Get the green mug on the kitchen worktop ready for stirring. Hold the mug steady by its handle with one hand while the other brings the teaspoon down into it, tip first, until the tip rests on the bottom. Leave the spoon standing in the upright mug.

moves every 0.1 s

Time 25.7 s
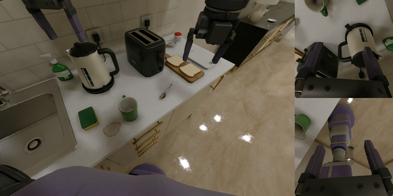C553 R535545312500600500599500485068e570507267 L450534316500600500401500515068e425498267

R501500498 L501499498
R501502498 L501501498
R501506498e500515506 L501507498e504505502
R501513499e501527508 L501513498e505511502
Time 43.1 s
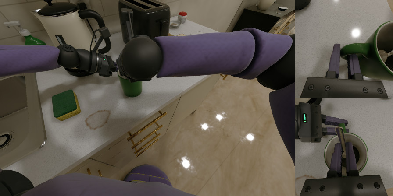C553 R484556318471563572593500537006e554525279 L481569332580550534540499408012e415525271

R501502499
R501504498
R501504498
R501504499
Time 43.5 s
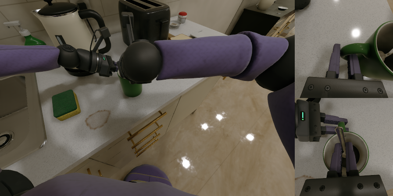C553 R484558318471563572593500537006e554526279 L481569332580550534540499408012e415525271

R501504499
R501504498
R501505498
R501499499 L501499498500500500500
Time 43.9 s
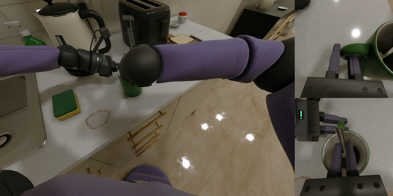C553 R484559319471562573593500537006e554527279 L481570332580550534540499408012e415526271

hold
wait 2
R501499498
hold
R501499498500500500516
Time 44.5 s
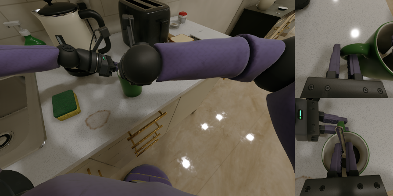C554 R484559319471563572593500537006e554526279 L481569332580550533540498408012e415525271

hold
hold
hold
hold
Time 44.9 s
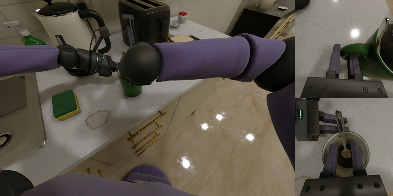C554 R484559318471563572593500537022e554526279 L481569332580549533540498408012e415525271

hold
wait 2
R504494492 L501500499501500501517
R508488485
R516486478
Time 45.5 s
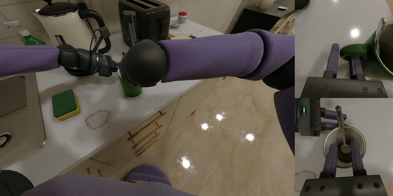C554 R487555314471563572593500537022e555524278 L481569332580550533539498408024e415525271

R526486474 L500498498
R533491475 L494494495
R535497479 L486489492
R528499485 L476483488
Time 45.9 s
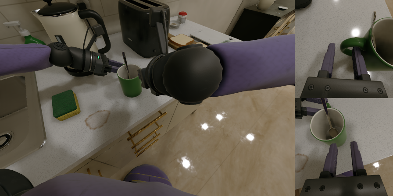C554 R500552305471562572593500537022e568522273 L476566330580550534540499408029e412525268

R519500490 L469477486
R509500494 L468474485
R503500497 L471474486
L479480489
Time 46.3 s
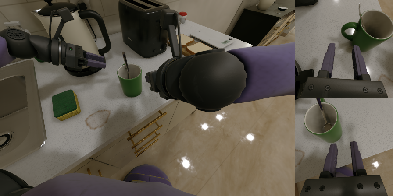C553 R504553303471563572593500537022e573522270 L462556325580550534540499408029e406526257

L487486492
L494492495
hold
hold
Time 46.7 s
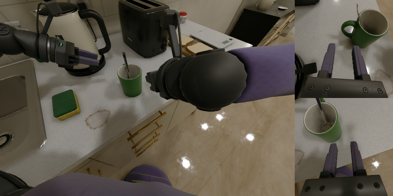C553 R504553303471563572593500537022e573522270 L460553324580550534540499408029e404527254

hold
hold
hold
hold
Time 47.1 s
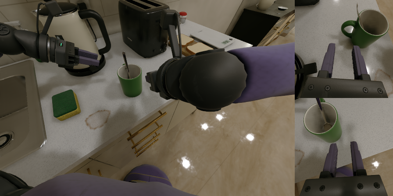C553 R504553303471563572593500537022e573522270 L460553324580550534540499408029e404527254

hold
hold
hold
hold
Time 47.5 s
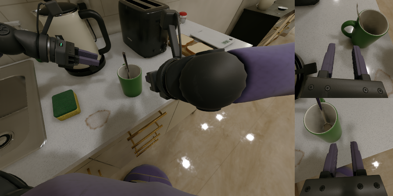C553 R504553303471563572593500537022e573522270 L460553324580550534540499408029e404527254

done
